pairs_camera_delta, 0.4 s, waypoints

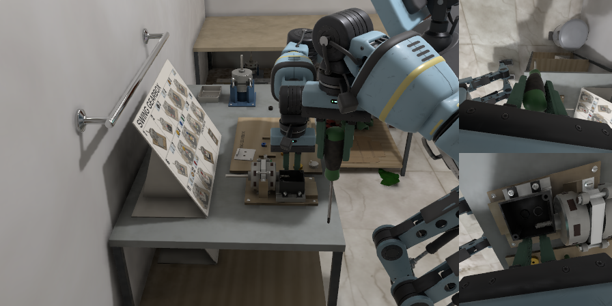R 164 50 1229, 4 86 51, -100 -1 8, 15. L 183 -2 816, 5 86 50, -96 -10 26, 33. Base. Camera 721, -3 -86 -51

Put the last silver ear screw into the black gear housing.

R: position x=-3 y=-65 z=-15 grip=+37 | L: position x=+0 y=+0 z=+0 grip=-33 | base forward=+0 left=+0 turn_left=+0.0
